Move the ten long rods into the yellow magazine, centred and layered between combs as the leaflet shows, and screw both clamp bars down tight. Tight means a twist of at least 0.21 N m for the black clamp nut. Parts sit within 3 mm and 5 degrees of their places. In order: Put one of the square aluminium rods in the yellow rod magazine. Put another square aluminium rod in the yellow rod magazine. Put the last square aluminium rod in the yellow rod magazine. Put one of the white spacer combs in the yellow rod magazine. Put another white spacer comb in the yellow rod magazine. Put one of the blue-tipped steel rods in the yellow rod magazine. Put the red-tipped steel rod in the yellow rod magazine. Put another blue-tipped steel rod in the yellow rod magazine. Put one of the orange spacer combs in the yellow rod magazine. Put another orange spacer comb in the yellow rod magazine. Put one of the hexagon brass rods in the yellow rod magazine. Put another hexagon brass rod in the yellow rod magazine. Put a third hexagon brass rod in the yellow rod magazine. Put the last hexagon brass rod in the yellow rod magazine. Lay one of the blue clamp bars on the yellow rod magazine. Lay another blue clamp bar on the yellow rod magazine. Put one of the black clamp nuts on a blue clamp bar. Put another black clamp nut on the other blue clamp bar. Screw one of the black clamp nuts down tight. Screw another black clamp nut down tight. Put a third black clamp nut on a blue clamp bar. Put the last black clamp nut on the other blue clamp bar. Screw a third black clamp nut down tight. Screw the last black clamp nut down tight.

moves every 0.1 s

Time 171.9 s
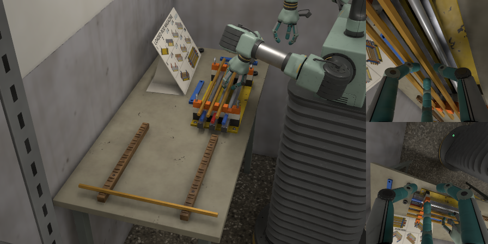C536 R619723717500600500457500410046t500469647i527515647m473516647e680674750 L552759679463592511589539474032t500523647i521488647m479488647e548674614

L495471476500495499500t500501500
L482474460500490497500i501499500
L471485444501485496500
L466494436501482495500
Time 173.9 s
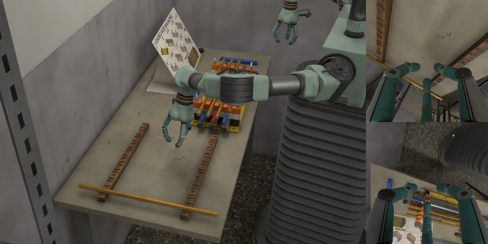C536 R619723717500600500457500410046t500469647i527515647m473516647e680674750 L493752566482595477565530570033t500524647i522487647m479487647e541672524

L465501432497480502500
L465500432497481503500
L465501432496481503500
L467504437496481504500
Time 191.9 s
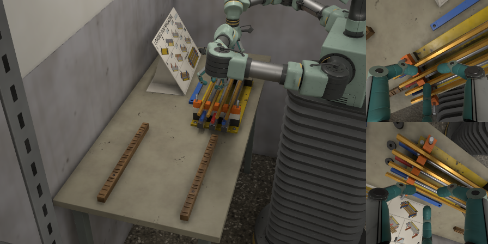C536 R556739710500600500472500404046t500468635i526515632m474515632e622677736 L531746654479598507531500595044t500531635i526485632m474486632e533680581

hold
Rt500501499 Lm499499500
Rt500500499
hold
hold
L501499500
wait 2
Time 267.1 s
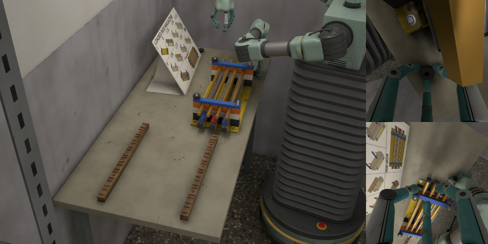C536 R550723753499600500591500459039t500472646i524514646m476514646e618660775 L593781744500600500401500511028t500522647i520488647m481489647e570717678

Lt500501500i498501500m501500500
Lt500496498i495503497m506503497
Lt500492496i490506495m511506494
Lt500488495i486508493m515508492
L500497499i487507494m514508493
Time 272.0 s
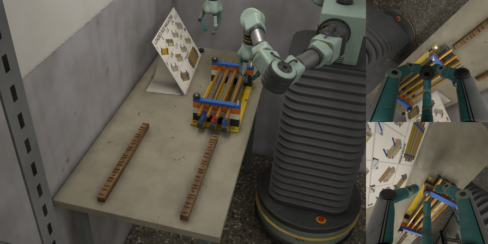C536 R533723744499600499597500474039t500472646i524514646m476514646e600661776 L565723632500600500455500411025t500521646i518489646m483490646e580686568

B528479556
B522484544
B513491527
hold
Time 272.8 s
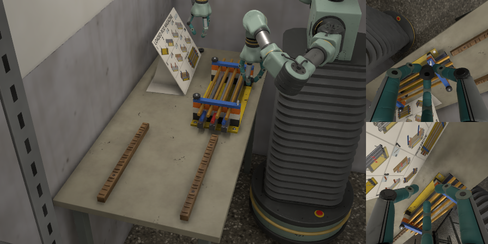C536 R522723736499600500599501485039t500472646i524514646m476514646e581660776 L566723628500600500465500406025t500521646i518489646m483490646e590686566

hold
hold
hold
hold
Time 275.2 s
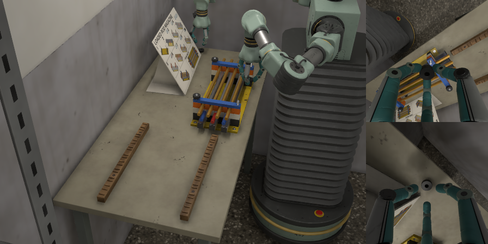C536 R527769809500600500599500488043t500471646i526515646m475515646e595689808 L566723628501600500465500406026t500521646i519490646m483490647e590686566

R502504500500500500500
Li488507494m512508494
R501499499
hold
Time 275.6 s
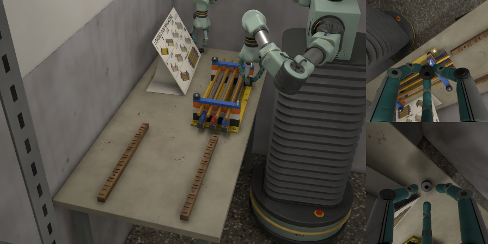C536 R527770809500600500599500489043t500471646i526515646m475515646e595690808 L566723628500600500465500406026t500521646i519490646m482490647e590686566

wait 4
R502498501
hold
R502498501
hold
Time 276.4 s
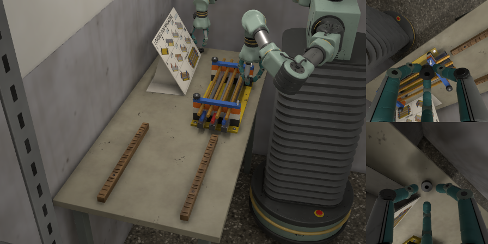C536 R527770810500600500599500488043t500471646i526515646m475515646e595690808 L566723628501600500465500406026t500521646i519490646m482490647e590686566

hold
R502509498
R503519496
R503526496
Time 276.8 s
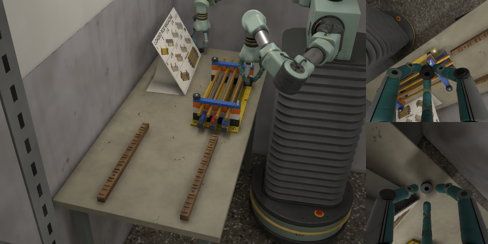C536 R527775809500600500599500488043t500471646i526515646m475515646e595692807 L566723628500600500465500406026t500521646i519490646m482490647e590686566

R503524498
R502517500
R502511500t500503500i497498500m503498500
Rt500504500i496498500m504498500
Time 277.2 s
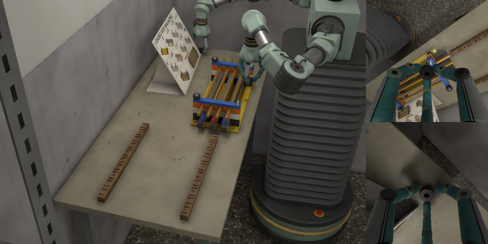C536 R527781809500600500599500488040t500473646i524514646m476514646e594697806 L566723629501600500465500406026t500521646i519490646m482490647e590686566

R502501499t500504500
Rt500504500i496498500m504498500
Rt500504500i496498500m504498500
Rt500504500i496498500
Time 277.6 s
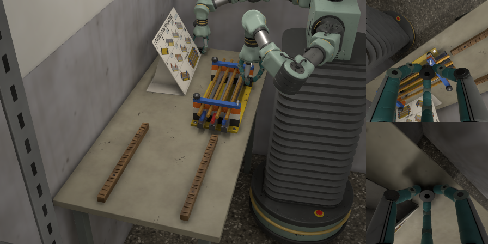C536 R527781809500600500599500488030t500477647i520512647m480512646e594698805 L566723628500600500465500406026t500521646i519490646m482490647e590686566

Rt500499500i499499500m504498500
Rt500502499i498498499m502499499
Rt500506498i492495497m507496497
Rt500510496i488493494m511494494
R502497500t500508497i490495496m508495496
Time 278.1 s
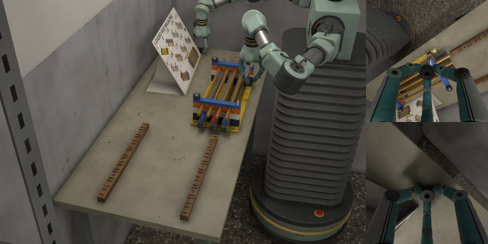C536 R527781809500600500599500488027t500478646i519511646m482511646e594698806 L566723628501600500465500406026t500521646i519490646m482490647e590686566

R502486500 L501499500500499500500
R502471500500498501500 L501500501500498500500
R501452500500491501500 L500501501500496500500
R501439500500482500500 L500502501500496500500
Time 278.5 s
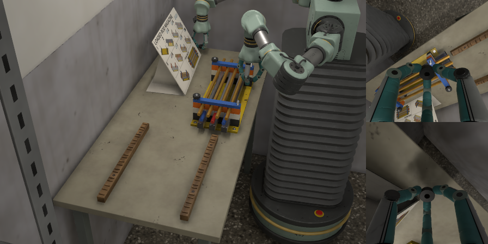C536 R527773809499600500600501492027t500478646i519511646m482511646e595692808 L566724629501600500467500405026t500521646i519490646m482491647e590686567

R501431500500471500500t500509497i489494495m509494496 L499503501500495500500
R502430500500464500500t500510496i488493494m511493495 L498503501500494501500
R502430500500460500500i487492494 L498504502500493501500
R502430499500460499500 L498504502500493501500
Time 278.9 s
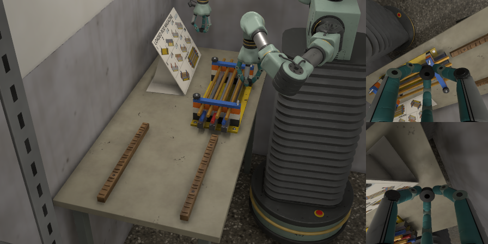C536 R527748809499600500594501533027t500479646i519511646m482511646e598676810 L565725629500600500475500403026t500521646i519490646m482491647e590687567

R503432497500459499500 L498505502500492500500
R505436495500459499500 L497505502500491500500
R509445488500459500500 L497506502500490500500
R514455479500459500500 L497506502500490500500
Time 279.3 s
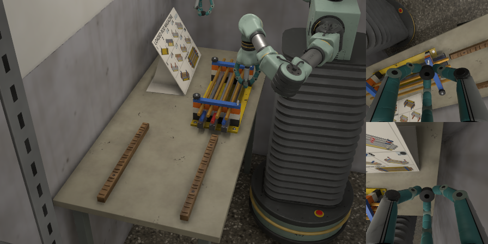C536 R528725807500600500565500576027t500479646i519511646m482511646e600663808 L563728630500600500485500401026t500521646i519490646m482491647e589688567

R521468467500459500500 L497507502500489500500
R527479458500460499500 L497507503500489501500
R532489450500460499500 L497507503500489501500
R534495444499460500500 L496507503500489500500
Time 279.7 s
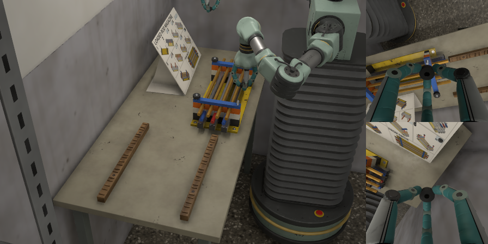C536 R536716792500600500519500598027t500479646i519511646m482511646e605654810 L562731631500600500499500400026t500521646i519490646m482491647e588691568

R536498441499459500500 L496507502500489500500
R536499441499459500500 L496507502500489500500
R536499441500460499500 L497506502500490501500
R536498441500460499500 L497507503500491501500
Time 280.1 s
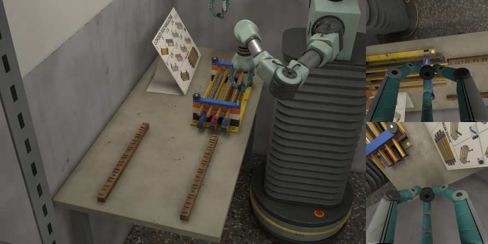C536 R549716771500600500467500594027t500479646i519511646m482511646e608651810 L560734631500600500513500401026t500521646i519490646m482491647e587693569

R536498441499460499500 L498507502500492500500
R536499441499460500500 L498507502500492500500
R536499441499460500500 L498507502500493500500
R537499441500459500500 L498507502500494501500
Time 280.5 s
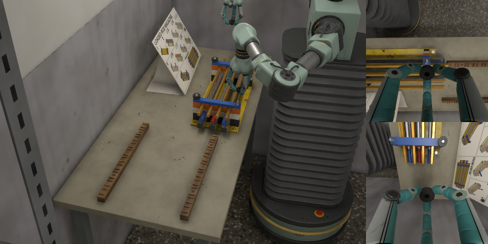C536 R562716748500600500425500566027t500479646i519511646m482511646e604648805 L558737632500600500523500403026t500521646i519490646m482491647e586695570

R536499442499459499500 L499507502500495500500
R536500443499460499500 L500507501500495500500
R533504446499460499500e478494464 L500506501
R530511452500460500500 L500505501500498500500
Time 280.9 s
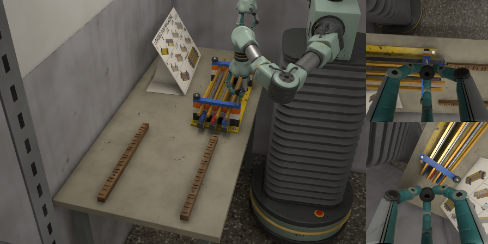C536 R574716727500600500402500519027t500479646i519511646m482511646e596645793 L558741632500600500529500404026t500521646i519490646m482491647e586697570

R524522462500459500500 L501504501500498500500
R519533472499460500500 L501504502
R512543484499463499500i487494494m511492495 L501503502
R507547492499467499500 L501502502
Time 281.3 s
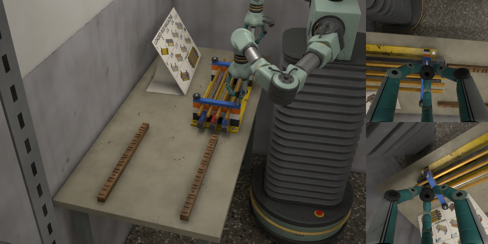C536 R581727715500600501405501469027t500479646i519511646m482511646e588650782 L557743632500600500531500405026t500521646i519490646m482491647e586698570

R503543498499476500500
R502535500499485500500 L501500501
R502523501
R502514501500498500500 L501500500
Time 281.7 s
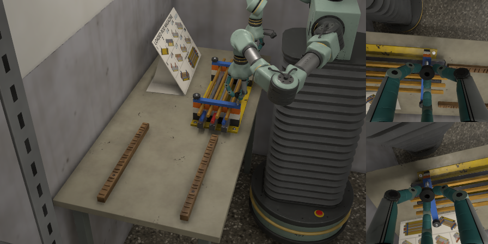C536 R582742714501600500415501447027t500479646i518511646m481510646e583658780 L557743632500600500531500405026t500521646i519490646m482491647e586698570

hold
hold
R501499501500500501500 L502498501
Ri488492494
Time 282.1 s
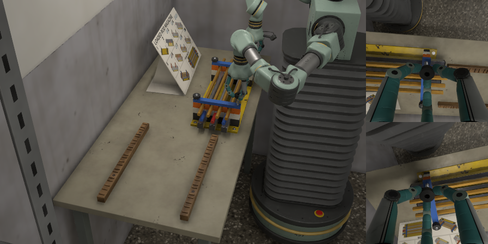C536 R582743714501600500415501447027t500479646i518511646m481510646e583659780 L557744632500600500531500405026t500521646i519490646m482491647e586698570

hold
hold
hold
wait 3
R501503501 L501502502500500501500
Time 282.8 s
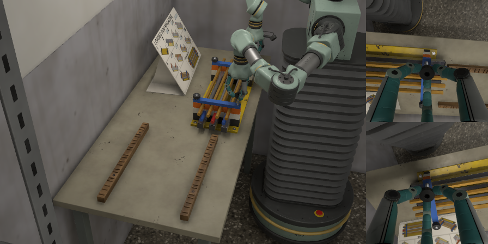C536 R582743714500600500415500447027t500479646i519511646m482510646e583659780 L557744632500600500531500405026t500521646i519490646m482491647e586698570

R501506501 L501505503t500489495i489508494m513508493
R501508501 L501507503
R501507501 L501506502
R501506501 L502506501
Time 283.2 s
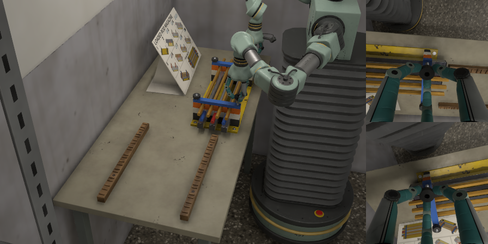C536 R582746714500600500415500447027t500479646i519511646m482510646e582661779 L557746633500600500531500405025t500521646i519490646m483490646e586700570

R502506501 L502505500
R502505501 L502504500
R502504501 L501503501
hold
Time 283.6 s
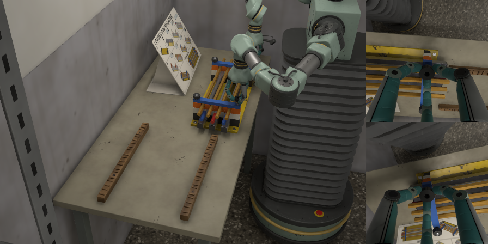C536 R582749714500600500415500447027t500479646i519511646m482510646e581663779 L557748633500600500531500405025t500521646i519490646m483490646e587701570

L501500501
hold
hold
hold
R501503500 L501502501
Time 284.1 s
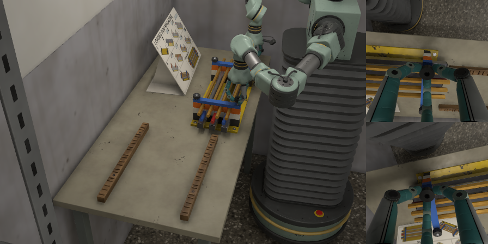C536 R582749714500600500415500447027t500479646i519511646m482510646e581663779 L557749633500600500531500405026t500521646i519490646m483490646e587701570

R501507500499500501500 L501505501
R501508500 L501507501
R501506501499504501500 L501505501500503500500
R501502501500523501500 L501503501500523500500
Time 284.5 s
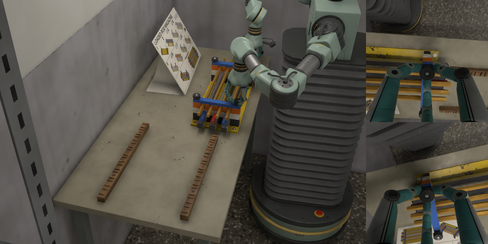C536 R582751714499600499413499450026t500479646i519510646m482510646e581665779 L557751633500600500528500404025t500522646i519490646m483491646e587702570

R501501500500545500500 L501500501500545500500
R501501500500560500500 L501500501500560500500
R500502500500565500500 L501500500500565500500
R500501500500566500500 L501500500500566500500
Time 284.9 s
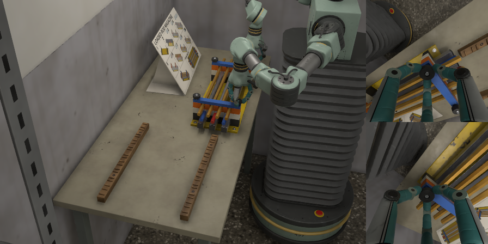C536 R582752714499600501402499520026t500479646i519510646m482510646e580670780 L557752633500600500457500410025t500521646i519490646m483491646e587699570

R500501500500566500500 L500500500500566500500
R500501500499566501500 L500500500500566500500
R500501500500566501500 L500500500500566500500
R500501500500566500500 L500500500500566500500
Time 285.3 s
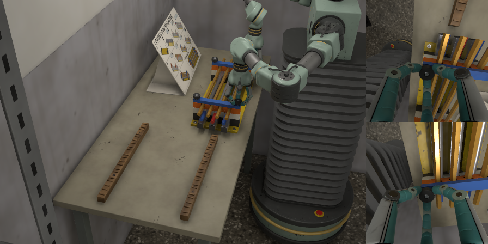C536 R582752714499600501449499586026t500479646i518510646m482510646e580676782 L558752633500600500404500471025t500521646i519489646m483490646e587696569

R500501500500566500500 L500500500500566500500
R500501500500566500500 L500500500500566500500
R500501500500566501500e500528504 L500500500500566501500
R499501501500566501500 L499500501501566501500
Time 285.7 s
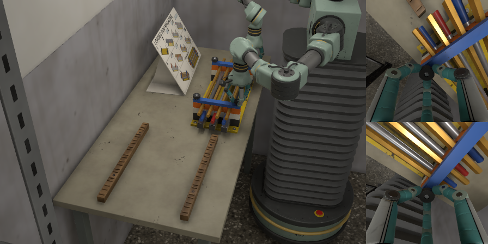C536 R582752714500600501529499596026t500479646i518510646m482511646e580684783 L558752633500600500414500552025t500521645i518489646m482490646e587693569

R499501501500567501500 L499500501500566500500
R499501501500567500500 L499500501500565500500
R500501501500566500500i488495495m512491494 L499500501500565500500
R500501501500566500500 L499500501500566501500
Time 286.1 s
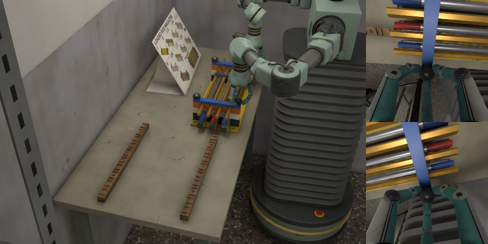C536 R582752714501600500590499543026t500479646i518510646m482511646e580693784 L558752633501600500480500598026t500520645i518489645m482490646e586691569

R500501501500566501500 L499500501500566501500e498489500
R500501501500566501500 L500500501500566501500
R500501501500566501500 L500500501500566500500
R500501501500566500500 L500500502500566500500
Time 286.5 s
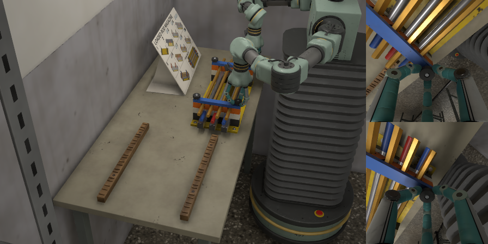C536 R582752714500600500593499463026t500479646i518511646m482511646e581702784 L558752633500600500559500581025t500521646i518489645m481491646e586687569

R500501501500559500500t500507497i491495496m509492495 L500500501500558500500t500493497i493507497m511505495
R500501501500520500500t500502499i497498499m503497499 L500500501500520500500t500497499i498502499m504502499
R500501501500476500500t500499500i500501500m499500500 L500499501500476500500t500501500i501500500m499500500
R501500501500446500500t500498500i501501500m498501500 L500499502500446500500t500502500i502499500m498499500
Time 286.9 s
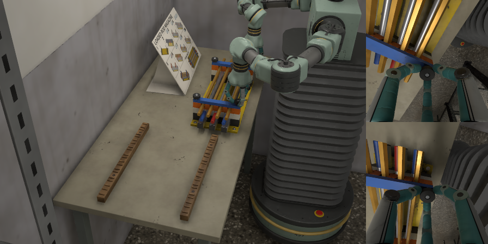C536 R581752714501600500587499451029t500478646i520513646m480511646e582705783 L557752633501600500569500572029t500523646i519489646m480489647e586686569

R501499501500436500500t500497500i502501500m497502500 L500499501500436500500t500503500i502498500m497499500
R501498501500434500500t500497500 L501498501500434500500i502498500
R502497501500434500500 L502497501500434500500t500501500i501499500
R502498501500435500500 L502497501500434501500
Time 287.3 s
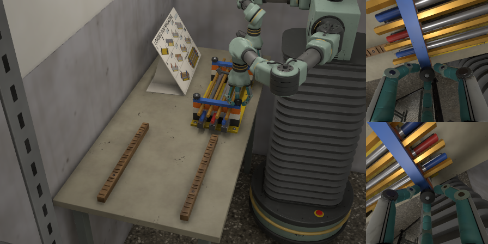C536 R581752714501600501595499531034t500475646i521513646m478513646e580695784 L557752633501600500493500600034t500525646i520487646m477488647e586689569

R502498500500435500500i501500500 L502498501500435501500t500499500m501501499
R501498500500435500500t500499500m499500500 L501498500500435500500
R501498500500435500500i501500500 L501498500500435499500e499504501
R501498501500435500500i501500500 L501498500500434500500t500501500m499499500
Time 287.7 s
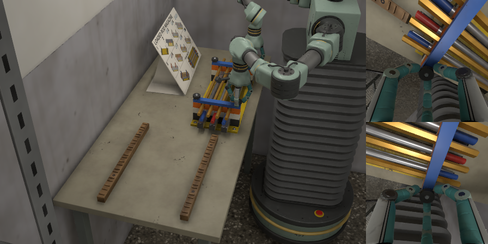C536 R581752714500600501541499591036t500474646i522513646m477513646e580686783 L557751633501600501422500562033t500524646i520487646m478489646e587692569

R502498501499435500500t500499500 L501498501499434500500i501500500
R502498501499435500500e501483499 L502499501500434500500m499499500
R501499501500434500500 L501499502500435500500t500501500m499499500
R501499501500434500500 L502499501500435500500i502500500
